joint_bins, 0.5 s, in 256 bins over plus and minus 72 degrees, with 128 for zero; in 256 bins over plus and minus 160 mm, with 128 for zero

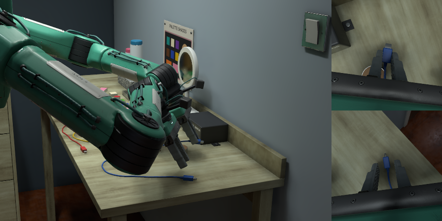R joints 51 52 -71 120 33 -96 101, 540 -293 57, 40 -31 -86, -62 -79 -1, 30. L joints 69 3 -87 77 50 -65 42, 655 -155 54, 40 -28 -87, -59 -80 -1, 17. Torso joints 626. Base. Camera -62 -1341 578, 44 85 -30, 89 -46 2

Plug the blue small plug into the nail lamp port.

123 126 126 122 122 134 128 63 128 128 128 128 128 128 128 0 128 128 128 128
